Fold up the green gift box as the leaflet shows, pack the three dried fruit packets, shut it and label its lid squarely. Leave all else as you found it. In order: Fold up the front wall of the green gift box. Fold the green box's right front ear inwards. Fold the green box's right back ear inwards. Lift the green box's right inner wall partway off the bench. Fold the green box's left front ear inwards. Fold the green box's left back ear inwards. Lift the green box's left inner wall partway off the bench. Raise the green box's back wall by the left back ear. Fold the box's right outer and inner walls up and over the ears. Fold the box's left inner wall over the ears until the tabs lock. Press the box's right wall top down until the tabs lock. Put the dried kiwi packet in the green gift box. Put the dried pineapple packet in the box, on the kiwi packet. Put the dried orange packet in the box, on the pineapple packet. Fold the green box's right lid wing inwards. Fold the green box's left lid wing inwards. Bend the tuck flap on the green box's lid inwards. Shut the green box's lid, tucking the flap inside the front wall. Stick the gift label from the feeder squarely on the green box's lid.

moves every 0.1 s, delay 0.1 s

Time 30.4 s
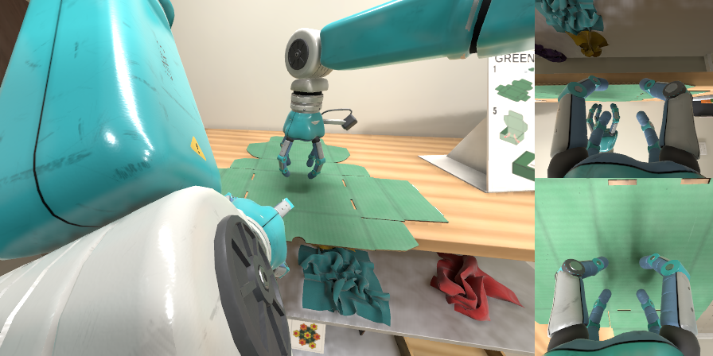C532 R519551342500600500421500439060t500463623i537500623m500536623r464500623e559485282 L497552296510564576424554465059t500537623i537500623m500464623r464500623e459478307 E512532

R500511500 L500513501
R500511500 L499508500
R499510499
R500506499
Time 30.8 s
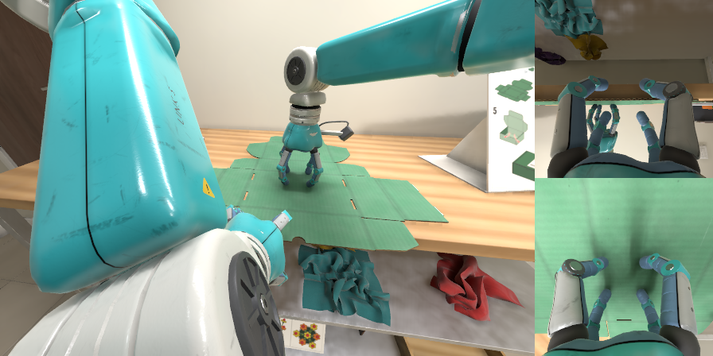C532 R519555342500600500421500439060t500463623i537500623m500536623r464500623e557488282 L497556297510564576424554465059t500537623i537500623m500464623r464500623e459481307 E512532

hold
Ri500500501
hold
Rr499500500
hold
Ri500500502m500501501 L500499501
hold
